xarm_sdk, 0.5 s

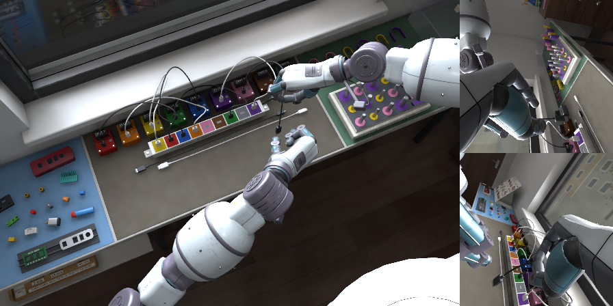R 620 -193 249, 16 30 -94, 45 83 34, 0, tips 25 49 134, 28 65 136, 9 56 78. L 518 -158 239, 75 -8 -65, -3 99 -16, 14, tips 21 -34 153, 23 -82 155, 9 -55 93. Base. Camera 148 151 1299, 34 -14 -93, -39 -92 0
right.set_servo_cartesian([620.3, -192.7, 249.3, 160.0, -0.1, 151.7])
right.set_gripper_position(0)
right.move_thumb(24.6, 49.2, 134.2)
right.move_index(27.7, 65.0, 135.8)
right.move_middle(8.9, 56.1, 78.5)
left.set_servo_cartesian([517.8, -157.7, 238.8, -166.6, 47.7, -168.2])
left.set_gripper_position(100)
left.move_thumb(21.2, -33.9, 153.4)
left.move_index(22.9, -82.1, 154.6)
left.move_middle(8.6, -54.6, 92.7)
base.move(0.0, 0.0, 0.0)

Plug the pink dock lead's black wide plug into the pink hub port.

right.set_servo_cartesian([617.8, -193.0, 247.3, 160.1, -0.1, 151.8])
right.move_thumb(25.5, 60.7, 127.9)
right.move_index(29.7, 54.5, 129.6)
right.move_middle(8.9, 55.6, 78.9)
left.set_servo_cartesian([516.2, -158.3, 237.9, -166.6, 47.7, -168.2])
left.set_gripper_position(103)
left.move_thumb(21.0, -34.0, 153.5)
left.move_index(22.7, -82.1, 154.3)
left.move_middle(8.8, -55.0, 92.1)
base.move(0.0, -0.2, 0.0)
